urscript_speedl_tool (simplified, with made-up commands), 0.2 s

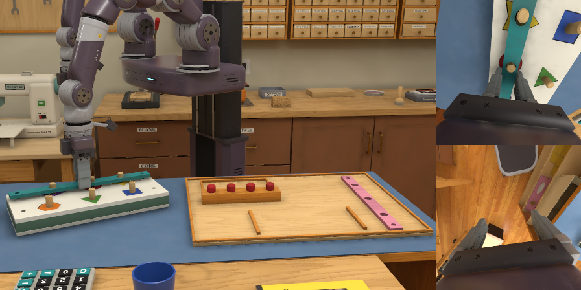R -462 334 1633, 0 100 0, 60 0 -80, 94. L -341 439 1226, 0 100 0, 47 0 -88, 29. Base. Camera 501, 0 27 96, 100 0 0

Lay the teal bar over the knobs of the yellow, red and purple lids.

right: speedl(in_tool([0.000, 0.000, 0.000, 0.00, 0.00, 0.00]), a=5)
right: rq_move(0)
left: speedl(in_tool([-0.001, 0.000, 0.024, 0.00, 0.00, 0.00]), a=5)
left: rq_move(254)
set_base([0.000, 0.000, 0.00])
